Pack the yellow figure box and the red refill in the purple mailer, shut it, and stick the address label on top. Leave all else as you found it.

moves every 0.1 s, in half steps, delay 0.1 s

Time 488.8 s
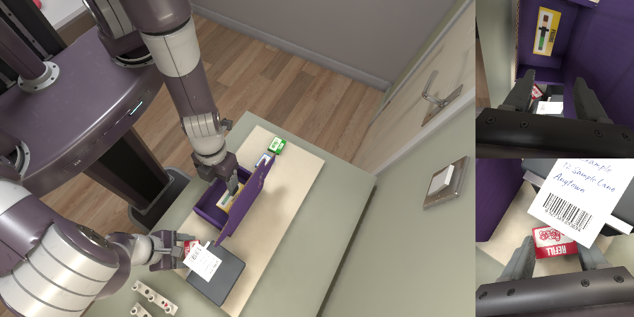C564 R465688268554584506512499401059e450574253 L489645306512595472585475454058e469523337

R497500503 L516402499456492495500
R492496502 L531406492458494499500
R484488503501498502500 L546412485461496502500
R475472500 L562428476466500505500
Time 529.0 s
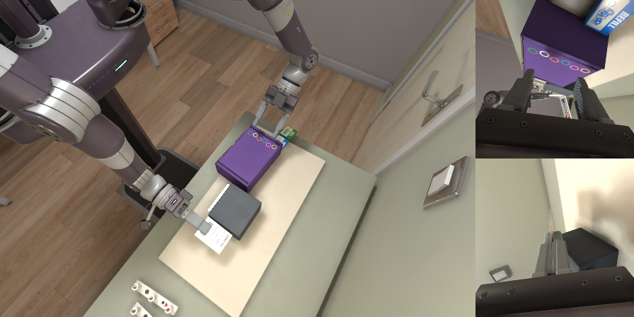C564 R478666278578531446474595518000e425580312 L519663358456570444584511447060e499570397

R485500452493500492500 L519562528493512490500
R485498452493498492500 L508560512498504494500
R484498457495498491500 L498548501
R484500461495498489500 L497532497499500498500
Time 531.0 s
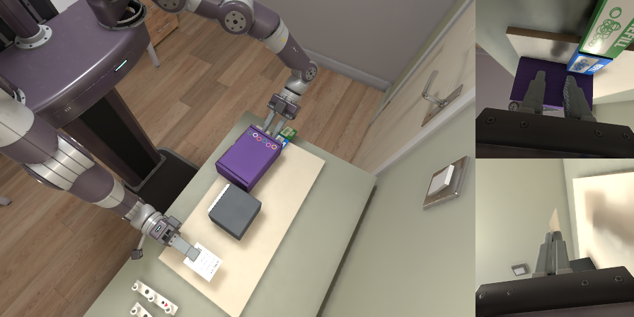C564 R472671263583507445495600504000e415599299 L523681364456570444578500438020e497593402

R498496501501500502500 L485496484
R498490501 L485496484
R496472501504500505500 L488496487
R494456502507500508500 L491496490
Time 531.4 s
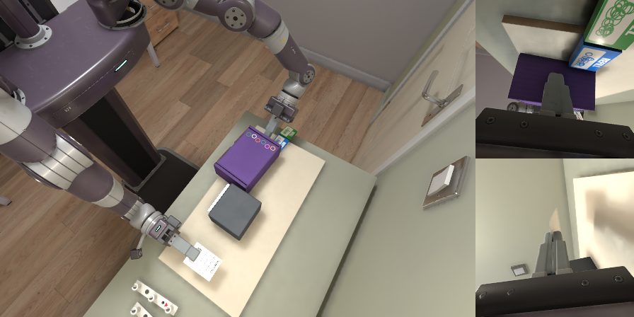C564 R471669263583508445493600504000e416597299 L520680361456571445578500438000e498590399

R496444508508500512500 L495490497
R499442517509500514500 L500484506
R511452543508502512500 L505466511
R523470566507502510500 L505450511500498500500
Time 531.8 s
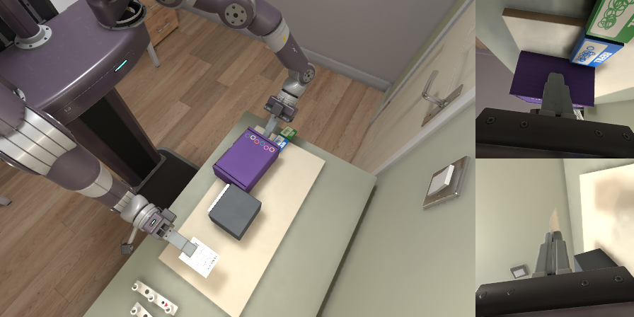C564 R471658266582519446484598511000e417581300 L520678361456571445578500438000e498587399

R531484587505504509500 L504440505504492507500
R536492596504504507500 L499442498511482515500
R540494601504504507500 L495452489518470524500
R537494599506504506500e514482594 L490464482524462530500
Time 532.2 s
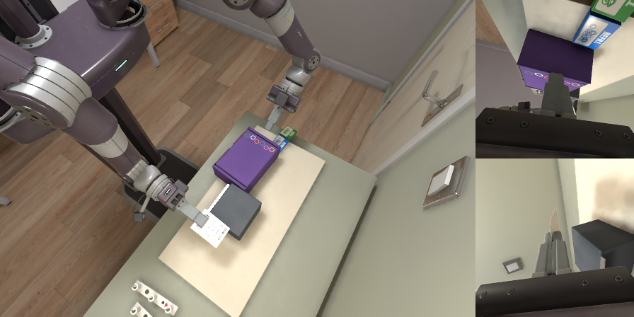C564 R479655285579527445478596515000e424572316 L521667362457571444584509446000e499576399

R537494599506502506500 L489470478528456535500
R537494599504502507500 L489472478528454535500
R539496599505504509500 L489476478528454537500
R539496599507504508500 L492480480528454537500
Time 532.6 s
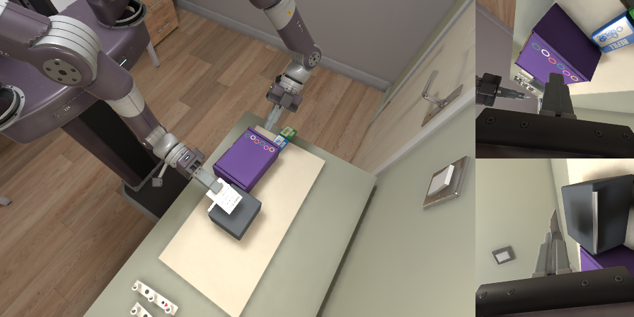C564 R489654310575534444473594520000e428568340 L519660357456571444589543486000e499567396

R536496598506502506500 L492486480528454537500
R538496595504502507500 L492492480528454535500
R536500583504502507500 L492496481528454535500
R533504567506500506500 L490496482528454535500
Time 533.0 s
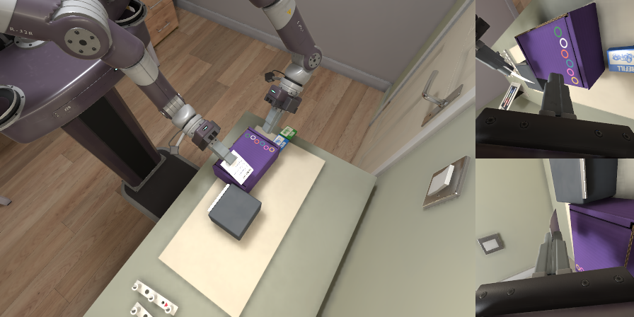C564 R496654328572539443469592524000e429568351 L518659353456571444575562520000e498566394

R531510551506500506500 L490496482527456533500
R527512540506500506500 L493496483524462530500
R519508528506498505500 L495498489515474521500
R512504517503498503500 L496498495508486512500
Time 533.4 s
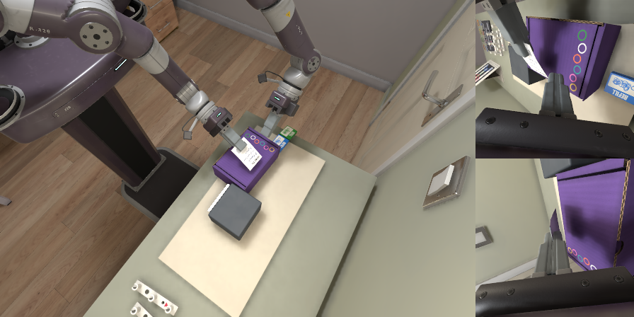C564 R503657339570545445464589528000e431570357 L517658350456571445548570552000e498565392

R505500509 L495498497
hold
hold
R497498499
hold
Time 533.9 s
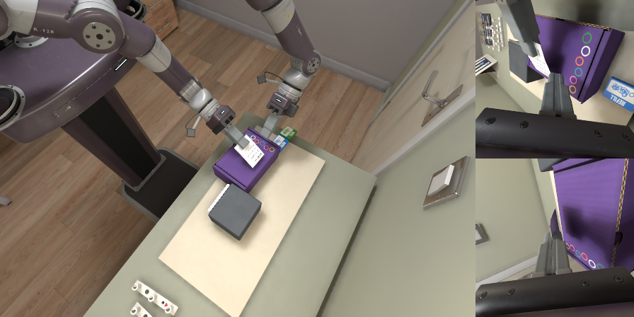C564 R504657340570547445463588529000e431571358 L517658349456570444544571555000e498565391

hold
hold
R497498497
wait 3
R496502499503500501500 L497502497
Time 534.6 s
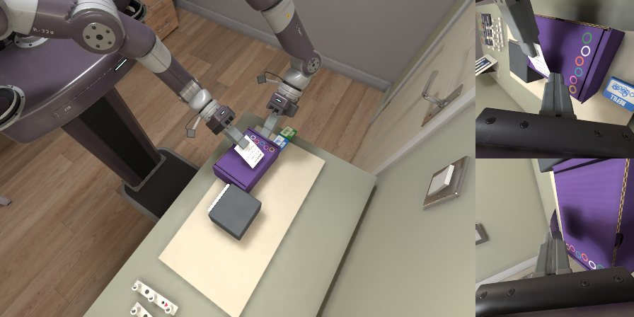C564 R504657340570547446463589529000e431571358 L517658349456570444544571555000e498565391

R496508501 L498508494
R494516502503502503500 L499516490
R492524502504502505500 L498522486
R492528502504502505500 L496520487
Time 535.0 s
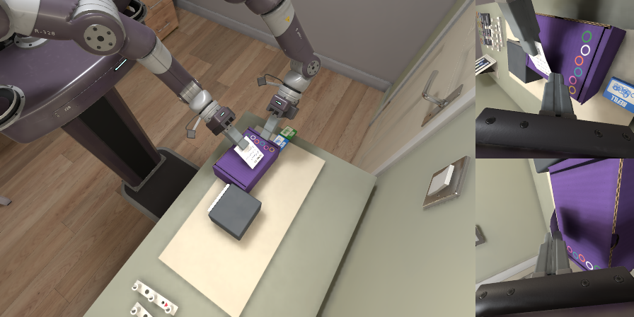C564 R504659340569548446462588530000e432572358 L517661348456570444544571555000e498568391

R495526504504500505500 L497514490
R495518504503500503500 L498506494
R494512502
R496506499503500501500
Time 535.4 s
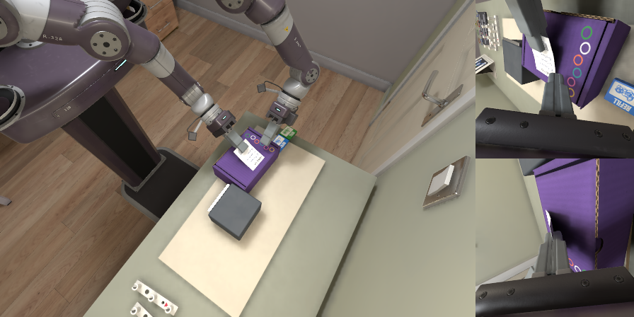C564 R503665341567552447459585533000e432575358 L517664346456570444544571555000e498572389

hold
hold
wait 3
L496498499
hold
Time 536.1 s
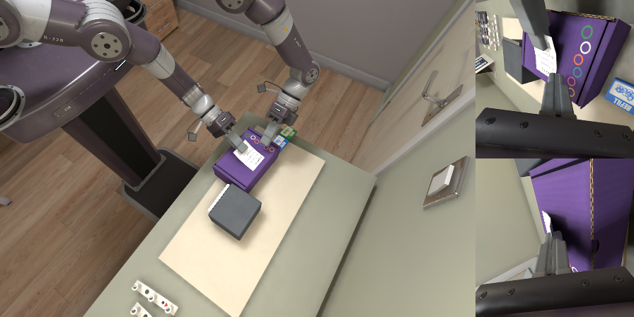C564 R503666341566553447459585533000e432576358 L517664346456570444544571555000e498572389

hold
hold
L490500486
L481502472
L467506456
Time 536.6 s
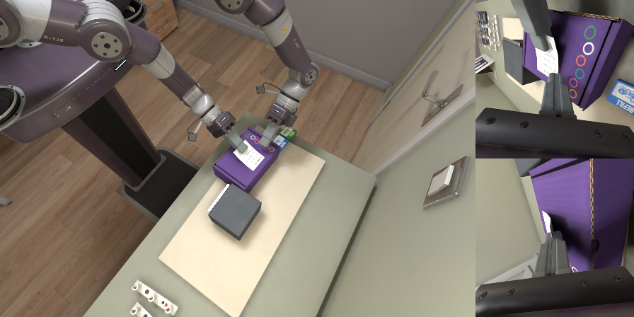C564 R503666341566553447459585533000e432576358 L516665344456570444544571555000e497572389

L460510445
L463516449
R496500501 L474520464
R496502501 L486522481
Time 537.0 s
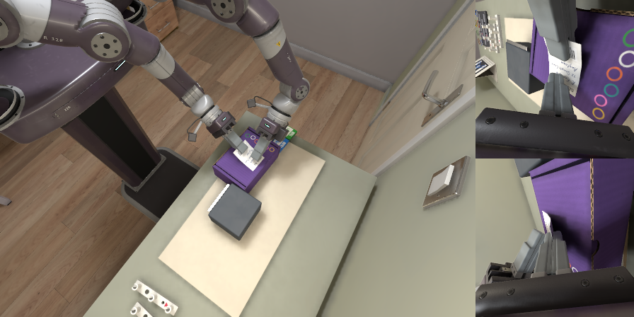C564 R503666341566553447459585534000e432576358 L509668334456571445544571555000e495572381

R498502501 L491518492
L495514497
L495510497
R498498501500500500500
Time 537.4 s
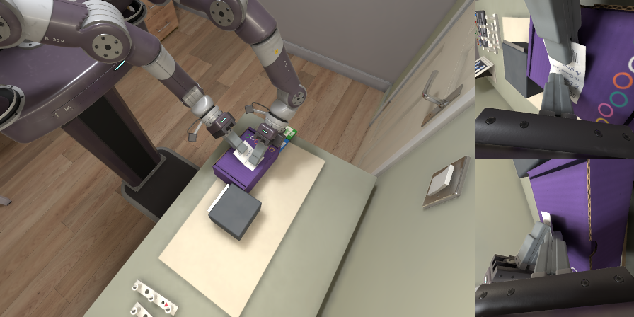C564 R503667341566553447459585534000e433576358 L508671332456570444544571555000e494575380

hold
hold
R498498501500500500514
hold
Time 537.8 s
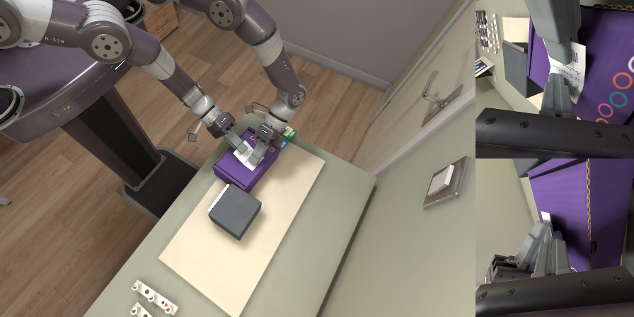C564 R503667341566553447459585534006e433577358 L508671332456570444544571555000e494575380

hold
R496496501
R496496499
R490496503503500503500
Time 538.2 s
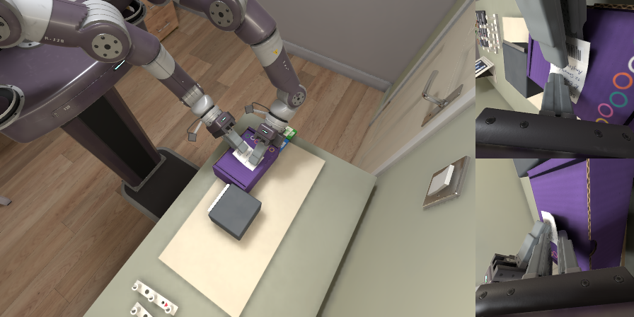C564 R503667341566553447459585533014e433576358 L508671332456570444544571555000e494576380

R482494510507500510500
R466492519514500519500
R451496524520500525500
R435512520525500532500e489448493 Le501506497
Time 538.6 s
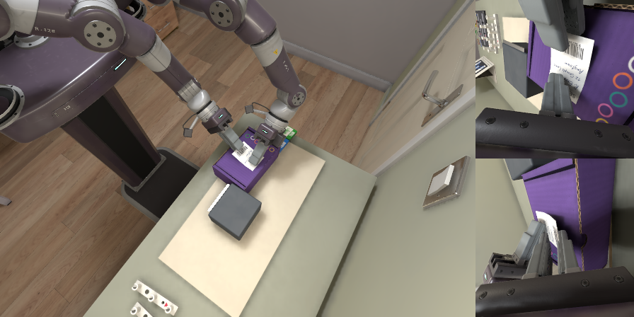C564 R497666345561563451451578539014e432571359 L508671332456570444544571555000e494576380

R429528514527502533500
R449542503520502525500 L492508500
R474550496513500515500 L487506504
R491538492507500508500 L479506513
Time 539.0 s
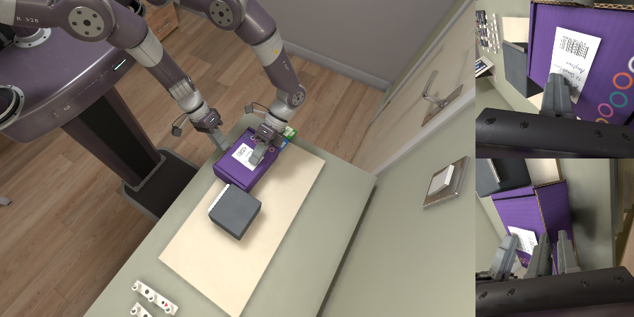C564 R486673347547580463438560550014e431564357 L508671332456570444544571555000e495575380

R496524493 L469506520
R496524493 L462508526
L462508526
L464506526
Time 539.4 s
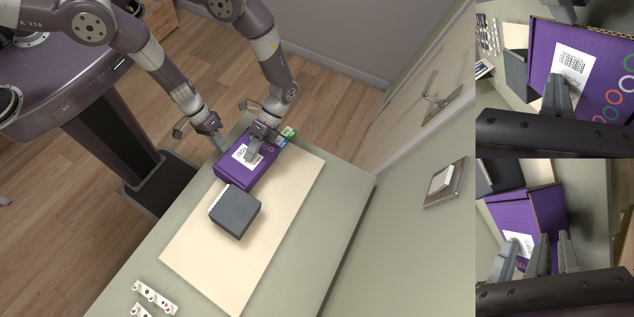C564 R486674347547580463438560551015e432566356 L503671336457570443545571554000e495572381

L464506526
L464504526
R496522493 L467500523
R494518494 L481490519
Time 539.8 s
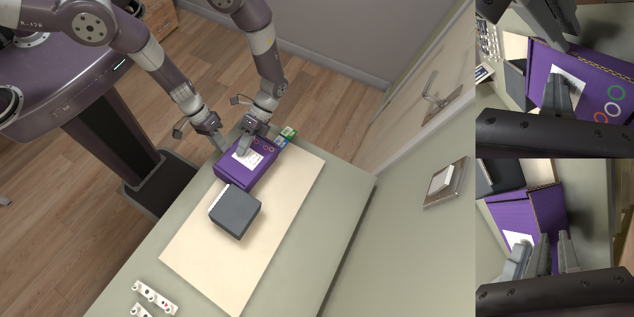C564 R486674347547580463438560551015e432566357 L497671341457570443544571555000e495568383

R491510497 L496476514
R484494503 L505464511
R481478506 L509462508
R483470507 L506470505
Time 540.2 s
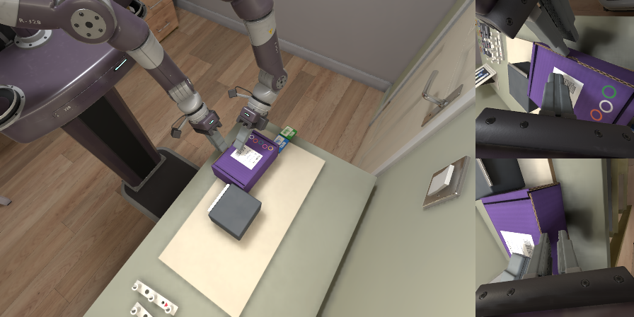C564 R485672348545581464437558551014e431562357 L497665344456571444544571555000e495561385

R485472507 L501482502
R489484504
hold
hold
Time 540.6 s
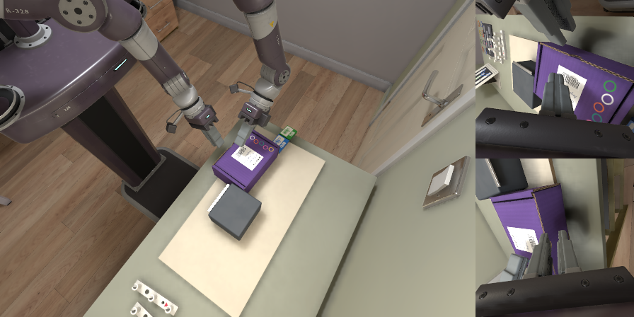C564 R483668348545582464436557552014e430559358 L497663344456571444544571555000e495559385

hold
hold
hold
R496498501
hold
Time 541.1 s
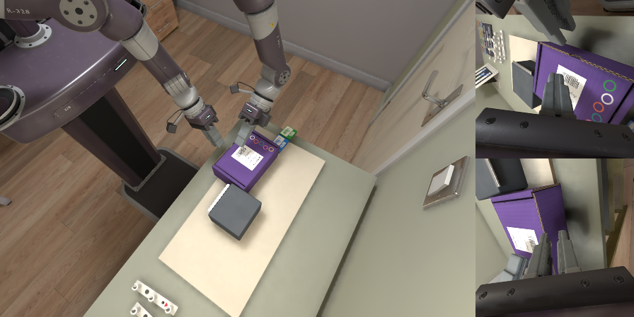C564 R483668348545582464436557552014e430558358 L498663344456570444544571555000e495559385

hold
hold
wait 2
R495498497499500498510e512496505 L498498501499502498540e498502501
R488496487496500493500e508496506 L504496505496508495540
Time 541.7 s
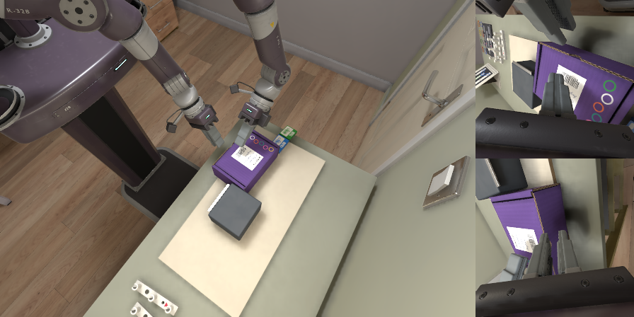C564 R482668348545582464437558551023e431558358 L498663344456571445544571555000e495559385

R477494472490500486500 L509492510492514488540
R461488449480498477500 L515488516483526478529
R451484429473496468500 L523484520476538470500
R452488419471496459500 L528484523475542466500
